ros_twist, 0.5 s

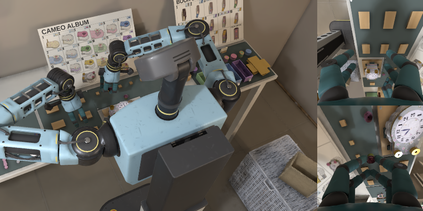R 457 26 95, 5 21 -98, -98 21 -1, 12, tips 19 -12 131, 19 16 131, -19 6 128, -19 -5 128. L 349 188 139, 0 -18 -98, 100 -1 0, 70, tips 19 43 131, 19 -43 131, -19 -43 131, -19 43 131. Base. Camera -371 351 1204, 48 -36 -80, -46 -88 12

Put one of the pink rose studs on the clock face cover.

right_twist: {linear: {x: -0.108, y: -0.093, z: -0.017}, angular: {x: 0.00, y: 0.00, z: -0.24}}
right_gripper: {position: 0.000}
right_thumb: {thumb_x: 0.000, thumb_y: 0.000, thumb_z: 0.000}
right_index: {index_x: 0.000, index_y: 0.000, index_z: 0.000}
right_middle: {middle_x: 0.000, middle_y: 0.000, middle_z: 0.000}
right_ring: {ring_x: 0.000, ring_y: 0.000, ring_z: 0.000}
left_twist: {linear: {x: 0.000, y: -0.001, z: 0.000}, angular: {x: 0.00, y: 0.00, z: 0.00}}
left_gripper: {position: 0.070}
left_thumb: {thumb_x: 0.000, thumb_y: 0.000, thumb_z: 0.000}
left_index: {index_x: 0.000, index_y: 0.000, index_z: 0.000}
left_middle: {middle_x: 0.000, middle_y: 0.000, middle_z: 0.000}
left_ring: {ring_x: 0.000, ring_y: 0.000, ring_z: 0.000}
cmd_vel: {linear: {x: 0.000, y: 0.000}, angular: {z: 0.000}}
